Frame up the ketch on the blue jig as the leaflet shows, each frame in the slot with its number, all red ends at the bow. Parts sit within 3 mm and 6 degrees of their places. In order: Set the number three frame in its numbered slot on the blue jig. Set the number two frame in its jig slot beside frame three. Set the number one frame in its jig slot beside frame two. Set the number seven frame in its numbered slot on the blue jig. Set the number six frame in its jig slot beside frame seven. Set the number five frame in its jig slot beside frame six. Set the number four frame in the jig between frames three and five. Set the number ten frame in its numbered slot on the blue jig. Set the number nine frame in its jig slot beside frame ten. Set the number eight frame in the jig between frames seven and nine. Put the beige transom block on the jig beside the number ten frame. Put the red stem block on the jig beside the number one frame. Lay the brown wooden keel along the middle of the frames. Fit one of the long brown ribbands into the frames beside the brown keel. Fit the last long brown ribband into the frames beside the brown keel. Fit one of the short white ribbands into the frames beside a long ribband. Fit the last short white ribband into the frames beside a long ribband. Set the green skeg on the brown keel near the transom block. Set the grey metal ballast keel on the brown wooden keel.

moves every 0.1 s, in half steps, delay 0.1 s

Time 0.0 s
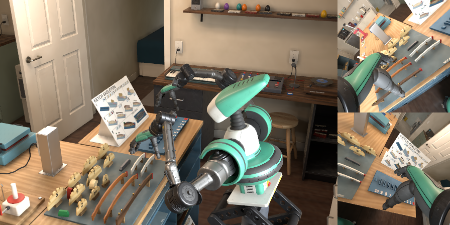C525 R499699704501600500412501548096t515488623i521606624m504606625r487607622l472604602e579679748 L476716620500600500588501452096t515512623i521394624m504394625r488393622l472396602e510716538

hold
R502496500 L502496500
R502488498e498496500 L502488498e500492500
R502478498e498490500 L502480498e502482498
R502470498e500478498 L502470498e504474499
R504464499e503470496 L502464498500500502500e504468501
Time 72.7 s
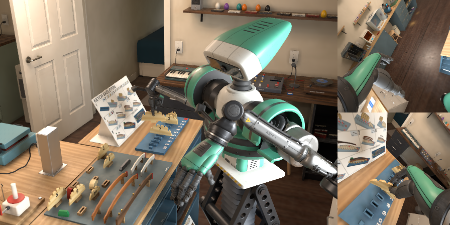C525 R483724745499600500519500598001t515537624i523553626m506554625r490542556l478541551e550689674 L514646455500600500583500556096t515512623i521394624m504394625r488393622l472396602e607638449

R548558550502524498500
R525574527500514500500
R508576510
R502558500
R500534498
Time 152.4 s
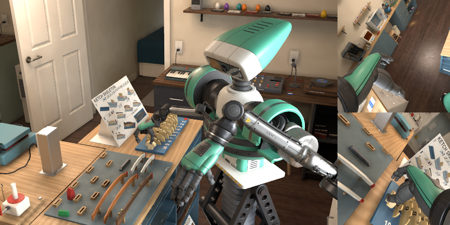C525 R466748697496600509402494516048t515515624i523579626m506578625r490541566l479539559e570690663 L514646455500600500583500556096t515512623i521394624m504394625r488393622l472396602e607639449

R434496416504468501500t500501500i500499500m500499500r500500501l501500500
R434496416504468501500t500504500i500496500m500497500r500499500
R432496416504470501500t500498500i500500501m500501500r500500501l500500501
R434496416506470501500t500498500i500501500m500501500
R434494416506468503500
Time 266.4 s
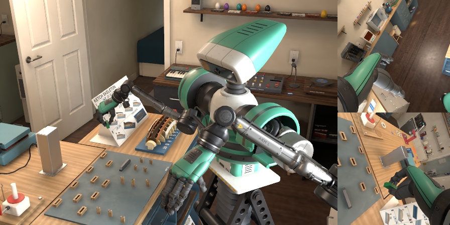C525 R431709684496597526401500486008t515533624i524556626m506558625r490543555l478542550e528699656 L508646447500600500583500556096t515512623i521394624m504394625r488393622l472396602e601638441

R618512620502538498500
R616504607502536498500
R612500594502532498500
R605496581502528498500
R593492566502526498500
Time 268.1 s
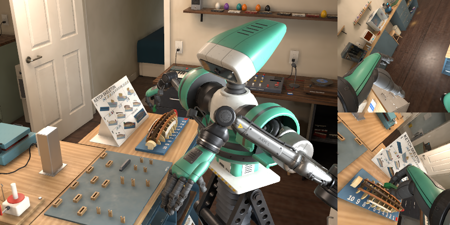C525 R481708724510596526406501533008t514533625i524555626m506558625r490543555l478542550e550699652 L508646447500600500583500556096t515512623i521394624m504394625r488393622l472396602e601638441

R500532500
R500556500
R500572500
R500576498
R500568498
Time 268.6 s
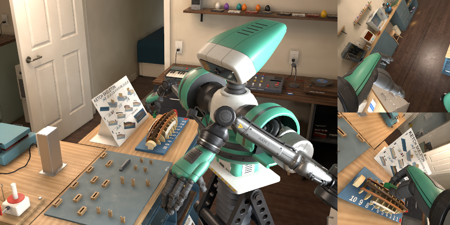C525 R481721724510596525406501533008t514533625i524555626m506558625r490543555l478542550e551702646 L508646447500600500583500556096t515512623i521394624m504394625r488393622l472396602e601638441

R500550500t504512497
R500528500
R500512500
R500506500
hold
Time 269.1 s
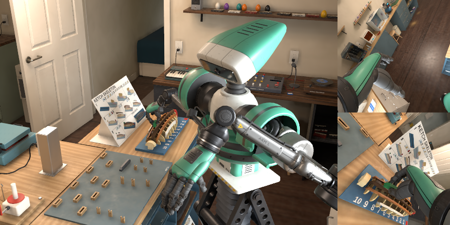C525 R481731724510596526406501533008t514533625i524555626m506558625r490543555l478542550e551704643 L508646447500600500583500556096t515512623i521394624m504394625r488393622l472396602e601638441

hold
hold
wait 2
R500500500498504500500
R498504500498508502500
R496508499499512504500
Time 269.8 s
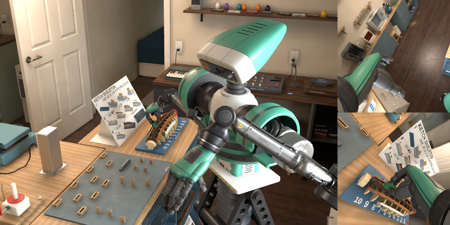C525 R481731723510597524407501536008t514533625i524555626m506558625r490543555l478542550e551704643 L508646447500600500583500556096t515512623i521394624m504394625r488393622l472396602e601638441

R496510501499516506500
R496508501497516506500
R498506500497512504500
R498504500500508502500
R498506500
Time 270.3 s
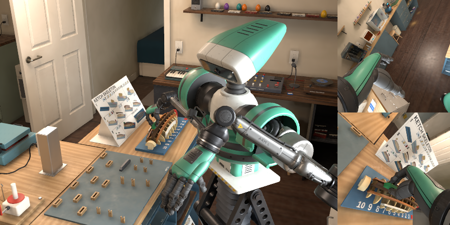C525 R480733723509597522412498547008t514533625i524555626m506558625r490543555l478542550e549706640 L508646447500600500583500556096t515512623i521394624m504394625r488393622l472396602e601638441

R500510500
R502512500
R500512500
R500510500
R500506500
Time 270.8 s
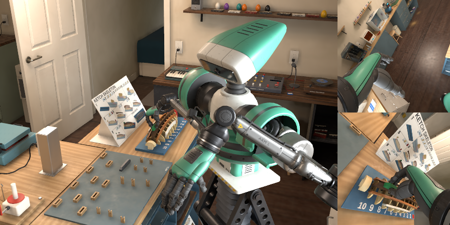C525 R480736724509597522412498547008t514533625i524555626m506558625r490543555l478542550e549706639 L508646447500600500583500556096t515512623i521394624m504394625r488393622l472396602e601638441

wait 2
Rt503508498i499494498m500498500
R500500500t501502500i500499500m500499500
R500498500t500499500i500501500m500501500
Rt500499500i500501500m500502500
Rt500498500i500502500m500502500
R500498500t500498500i499502500m500503500
R500494500t501494499i499509499m500507499r500499502l500499501
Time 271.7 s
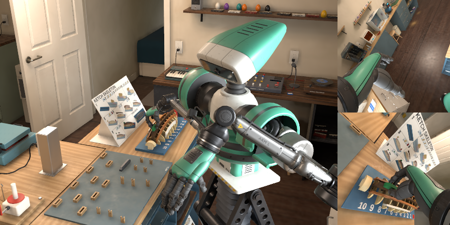C525 R480736723509597522412498547014t514530625i524558626m506560625r490543555l478542550e549706639 L508646447500600500583500556096t515512623i521394624m504394625r488393622l472396602e601638441

R500490500t501490499i500514499m500512500r500498506l501498505
R498478500t501492499i500513499r500499504l501499504
R497468495t500496500r500497504l501498504
R486470477r500499505l500499504
R473478458500498498500
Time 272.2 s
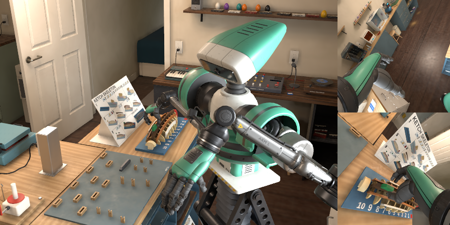C525 R479730721509597522412497547036t515521624i523573625m506572625r490539562l479539556e549706640 L508646447500600500583500556096t515512623i521394624m504394625r488393622l472396602e601638441

R459500437500496498500r500501503l500501503
R451520426500494498500r500500502l501500502
R446534421500494498500
R446540419500494498500
R448542419500496498500
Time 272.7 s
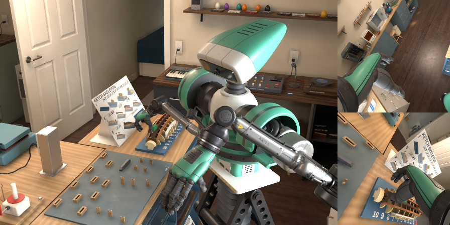C525 R466736702510597523410499543036t515521624i523573625m506572625r490540566l479539560e546710631 L508646447500600500583500556096t515512623i521394624m504394625r488393622l472396602e601638441

R448540421500496498500
R448540421500494498500e478514453
R448540421500494498500e488508467
R448540421500494498500e506500501
R451540426e513494527
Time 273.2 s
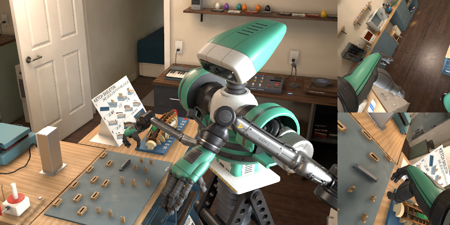C525 R452747680511596524408500539036t515521624i523573625m506572625r490540566l479539560e543712623 L508646447500600500583500556096t515512623i521394624m504394625r488393622l472396602e601639441

R459540437500496500500e510492534
R470536452500496500500e504490533
R483528472e503492527
R492520488e503494519
R498510498e505494517
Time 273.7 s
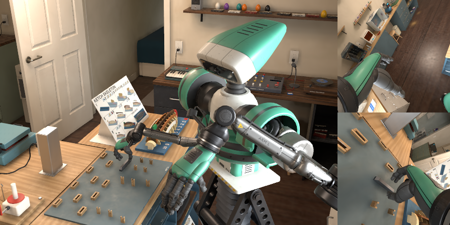C525 R445755670511596525407501537036t515521624i523573625m506572625r490540566l479539560e545711629 L508646447500600500583500556096t515512623i521394624m504394625r488393622l472396602e601638441

R500504500e505494519
Re505494519
hold
Re502496511
hold
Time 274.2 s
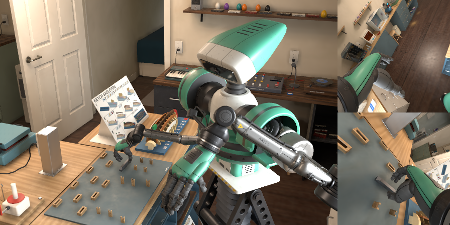C525 R445756670511596525407501537036t515521624i523573625m506572625r490540566l479539560e546709634 L508646447500600500583500556096t515512623i521394624m504394625r488393622l472396602e601639441

hold
R500508500t500503500i501499500m500497500e503496507
R498518500498498502500t500505500i501496500m500495500e506494513
R498518500t500505500m500495500e505492515
R500516500t500505500i500496500m500495500e503494515
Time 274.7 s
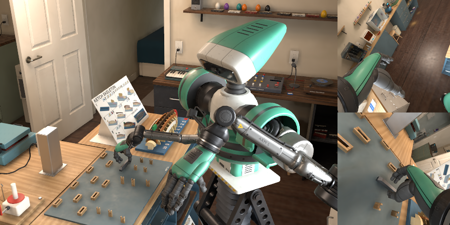C525 R445759669510597524407501536028t515525624i524570625m506568625r490540566l479539560e546708637 L508646447500600500583500556096t515512623i521394624m504394625r488393622l472396602e601638441

R500514500t500504500i500496500m500495500e503494517
R500514500t500504500i500496500m500495500e503494515
R500508500t500504500i500496500m500495500e502496509
Rt500504500i500496500m500495500
Rt500504500i500496500m500494500
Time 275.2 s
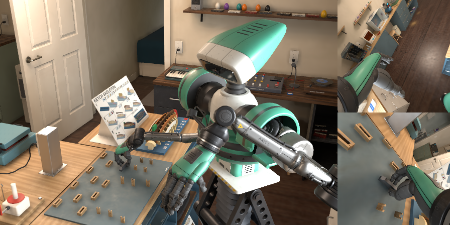C525 R445762669510597524407501536015t515532624i524564625m506560626r490540566l479539560e547707640 L508646447500600500583500556096t515512623i521394624m504394625r488393622l472396602e601639441

Rt500504500i500496500m500494500
Rt499500500i500496500m500499499
Rt500500499i500496500
Ri500496500
Rt500504499i499500500m500498500
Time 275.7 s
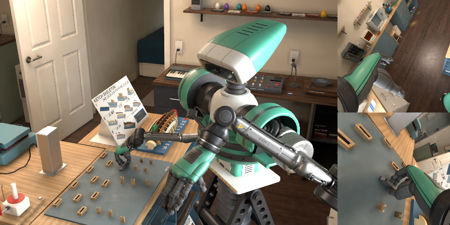C525 R445762669510597524407500536012t515531624i524558625m507558625r490540566l479539560e547707640 L508646447500600500583500556096t515512623i521394624m504394625r488393622l472396602e601639441

Rt501509498i499499499m500496499r500501499l500501499
R500498500t501513497i499497499m499494498r500500497l500500497
R500486500t501513496i499495498l501500497
R500472500t501512497m499494497r500500497l501500497
R500454500t501511497r500500497l501501497
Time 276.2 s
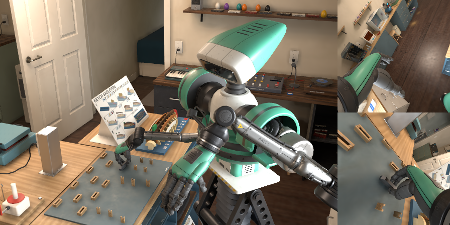C525 R445759669510597524407501536009t515534624i524559625m506557625r490540563l479539557e547707640 L508646447500600500583500556096t515512623i521394624m504394625r488393622l472396602e601639441

R501438504r500500497
R510424520r500500497l500500498
R521416539t500511497r500500497l500500498
R533426561
R544446580
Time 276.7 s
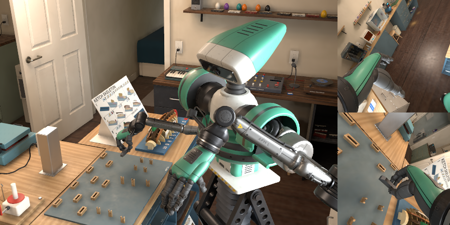C525 R449740677510597524407500536009t515534624i524559625m506557625r491540558l479540553e551703646 L508646447500600500583500556096t515512623i521394624m504394625r488393622l472396602e601639441

R550466593r499501498l500501499
R551476597500498500500
R551480595
R551480595r500502499l500501499
R553482597
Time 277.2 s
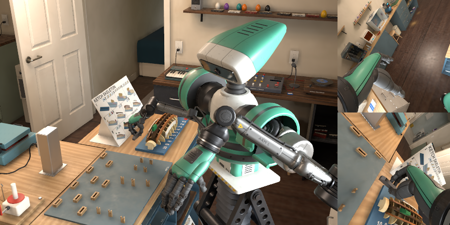C525 R463733703509597524406501535009t515534624i523559625m506557625r490541557l478541552e559694653 L508646447500600500583500556096t515512623i521394624m504394625r488393622l472396602e601639441

R553482597
R553482596
R551480595
R553480596
R551480595
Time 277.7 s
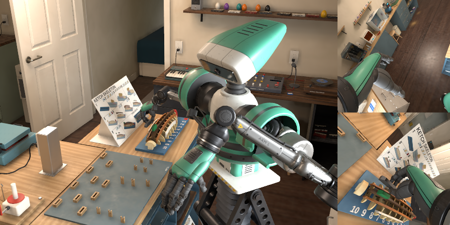C525 R477728729509597523406501535009t515534624i523559625m506557625r490542556l478542551e562686660 L508646447500600500583500556096t515512623i521394624m504394625r488393622l472396602e601639441

R551482595e481486523
R551482595500498500500e473490523
R552490593
R550498591
R538518570502500498500
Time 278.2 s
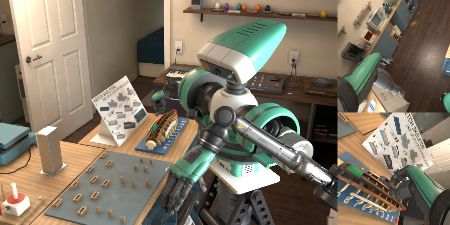C525 R491725754509597523406501534009t515534624i523559625m506557625r490542556l478542551e555681668 L508646447500600500583500556096t515512623i521394624m504394625r488393622l472396602e601639441

R524536543
R512538521
R503528505
R498516500
R500506498
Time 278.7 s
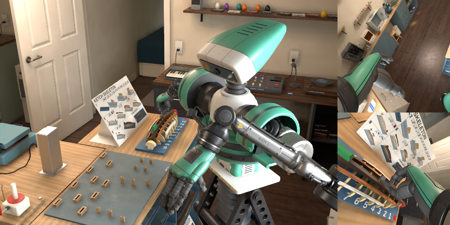C525 R494733761509597524406501534009t515534624i523559625m506557625r490542556l478542551e551681670 L508646447500600500583500556096t515512623i521394624m504394625r488393622l472396602e601639441

hold
R502500500
R500500500
Rt499511496m500494497r500501500
hold
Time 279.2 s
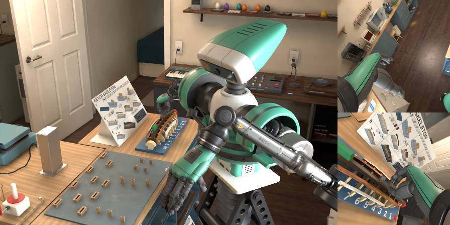C525 R494733761510597524406501534009t515534624i523559625m506557625r490543556l478542551e551681669 L508646447500600500583500556096t515512623i521394624m504394625r488393622l472396602e601639441

hold
R500502500
R500506500500496498500
R498508500501496496500
R498506500501496496500
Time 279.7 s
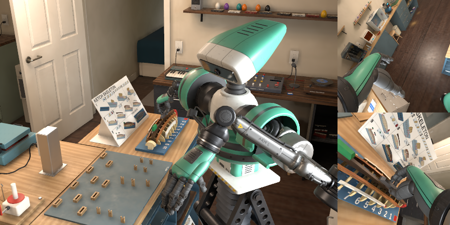C525 R494734761511596524405502532009t514534624i523559625m506557625r490543556l478542551e551681670 L508646447500600500583500556096t515512623i521394624m504394625r488393622l472396602e601639441

R498506500
R500508498
R500510498
R500510500
R500510500
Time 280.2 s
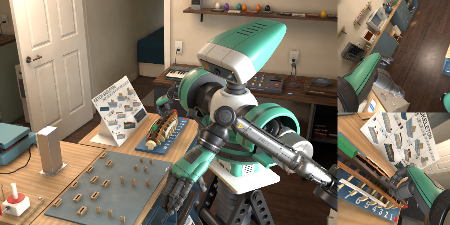C525 R494737760511596524405503531009t514534624i523559625m506557625r490543556l478542551e550682670 L508646447500600500583500556096t515512623i521394624m504394625r488393622l472396602e601639441

R500508500
R500506500
hold
hold
hold
R500502500t500506499i500498500m500496499
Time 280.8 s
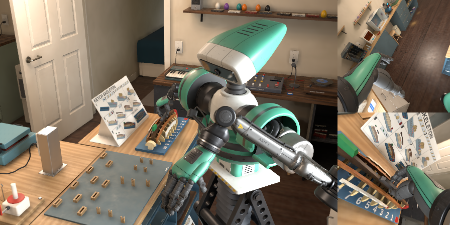C525 R494738760511596525405503531009t514533624i523558625m506557625r490543556l478542551e549682670 L508646447500600500583500556096t515512623i521394624m504394625r488393622l472396602e601639441

R500500500t500501500i500499500m500499500
Rt500499500i500501500m500501500
Rt500499500i500502500m500502500
R500500500t500498500i500503500m500503500
R500498500t500498500i500503500m500503500
R500494500t500493500i500508500m500509500r500499502l500499502
R500490500t501493500i500508500m500510500r500500504l500499503
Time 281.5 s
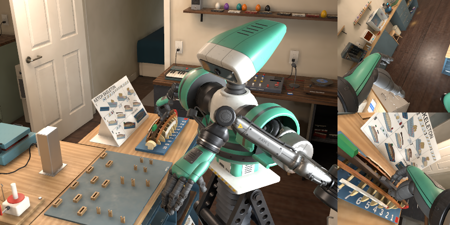C525 R494737760511596524405503531016t514530625i524562625m506561625r490543556l478542551e549682670 L508646447500600500583500556096t515512623i521394624m504394625r488393622l472396602e601639441

R500480500r500499505l501497504
R502466500i500503500r500499503l501499505
R509446498r500497504
R518430493r500498503l500500503
R537428485r500499503e533500486
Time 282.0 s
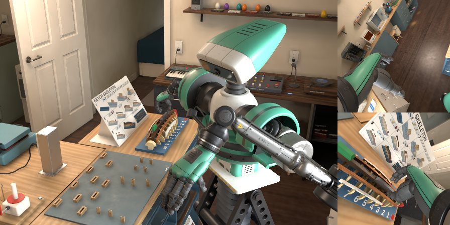C525 R496726760511596525405503531031t515524625i524570625m506570625r490540563l479539558e554679670 L508646447500600500583500556096t515512623i521394624m504394625r488393622l472396602e601639441

R557432480l500500502e539508477
R561442479r500500502e537506476
R552452481e524510480
R535468488e513508486
R520484494e507504493
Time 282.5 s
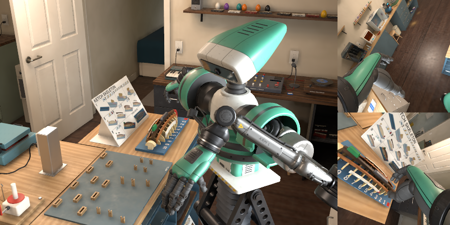C525 R509712755511596525405502531031t515523625i524570625m506570625r490540566l479539560e562681665 L508646447500600500583500556096t515512623i521394624m504394625r488393622l472396602e601639441

R509492498
R504498499
hold
hold
R500498500
hold
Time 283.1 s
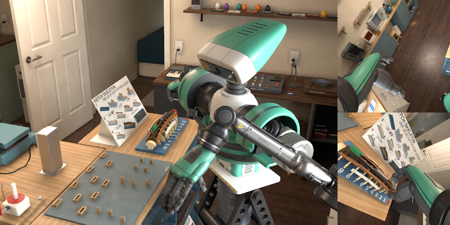C525 R510711754511596524405503531031t515523625i524570625m506570625r490540566l479539560e562681664 L508646447500600500583500556096t515512623i521394624m504394625r488393622l472396602e601639441

hold
R500500500
hold
hold
hold
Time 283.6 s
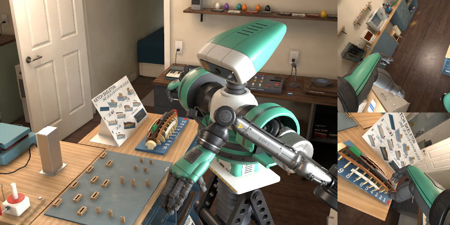C525 R510711754511596524405503531031t515523625i524570625m506570625r490540566l479539560e562681664 L508646447500600500583500556096t515512623i521394624m504394625r488393622l472396602e601639441

hold
hold
hold
hold
hold
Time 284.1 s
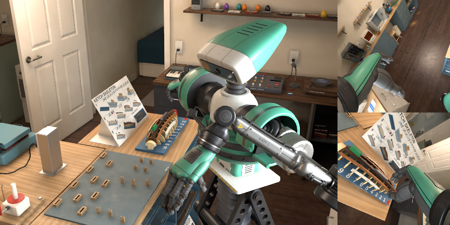C525 R510711754511596524405503531031t515523625i524570625m506570625r490540566l479539560e562681664 L508646447500600500583500556096t515512623i521394624m504394625r488393622l472396602e601639441

done
